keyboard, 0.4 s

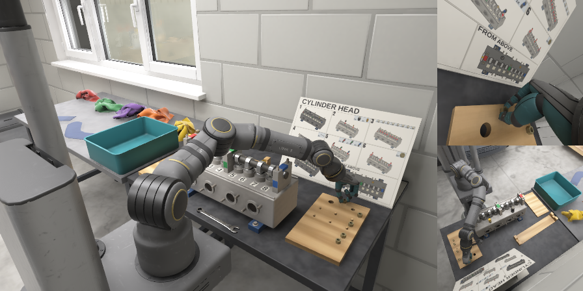R 381 625 831, 1 100 0, 99 -1 11, 3, tips 13 27 105, 13 50 107, 5 36 62. Base. Camera 1433, -2 44 90, 100 5 0

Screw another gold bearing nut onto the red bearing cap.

> r2 s1 x3 thumb 1 8 -4 index 1 -7 -4 middle 0 0 -3
